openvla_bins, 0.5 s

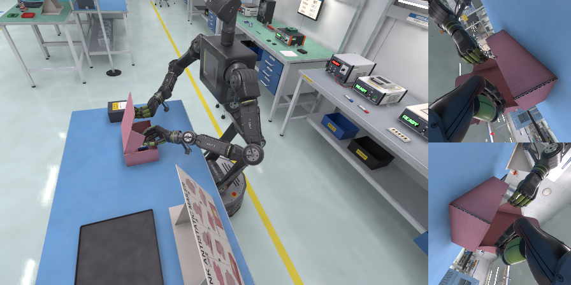R -414 -140 1193, -90 38 -20, 41 62 -67, 0, tips 7 37 123, 17 48 125, 4 51 124, -12 53 120, -27 55 109. L -328 1 1057, -89 40 -23, 45 64 -62, 0, tips 13 -38 123, 21 -46 123, 5 -49 124, -12 -52 120, -27 -55 109. Base. Camera 855, 8 -73 -67

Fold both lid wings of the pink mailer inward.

130 130 122 128 138 138 0 128 128 128 128 128 127 128 128 128 128 128 128 128 128 128 121 114 107 144 164 107 32 129 131 129 128 120 129 127 123 128 128 123 128 127 124 128 128 128 128
